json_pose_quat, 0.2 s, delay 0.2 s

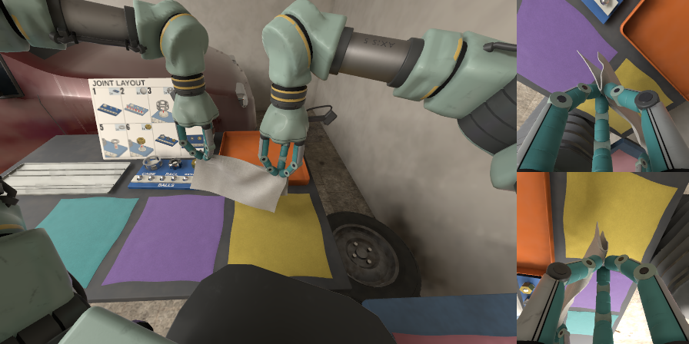R 428 81 200, -2 0 -100, -100 0 2, 4, tips 0 -10 147, 8 6 147, -9 6 148. L 430 275 199, -2 0 -100, 100 -1 -2, 4, tips 0 10 147, 8 -7 147, -8 -6 148. Base. Head 18 42. Camera 105 28 483, 71 23 -67, 31 -95 0
{"right": {"position": [0.428, 0.081, 0.200], "rotation": [0.007, 0.707, -0.707, -0.010], "gripper": 0.004, "thumb": [0.000, -0.010, 0.147], "index": [0.008, 0.006, 0.147], "middle": [-0.009, 0.006, 0.148]}, "left": {"position": [0.430, 0.275, 0.199], "rotation": [0.008, -0.709, -0.705, 0.006], "gripper": 0.004, "thumb": [0.000, 0.010, 0.147], "index": [0.008, -0.007, 0.147], "middle": [-0.008, -0.006, 0.148]}, "base": [0.000, 0.000, 0.000], "head": [0.314, 0.732]}

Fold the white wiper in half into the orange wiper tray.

{"right": {"position": [0.469, 0.086, 0.200], "rotation": [-0.030, 0.724, -0.689, 0.019], "gripper": 0.000, "thumb": [0.000, -0.007, 0.145], "index": [0.007, 0.004, 0.147], "middle": [-0.007, 0.004, 0.147]}, "left": {"position": [0.458, 0.278, 0.199], "rotation": [-0.017, -0.693, -0.720, -0.029], "gripper": 0.000, "thumb": [0.000, 0.006, 0.146], "index": [0.007, -0.004, 0.147], "middle": [-0.007, -0.004, 0.147]}, "base": [0.000, 0.000, -0.001]}
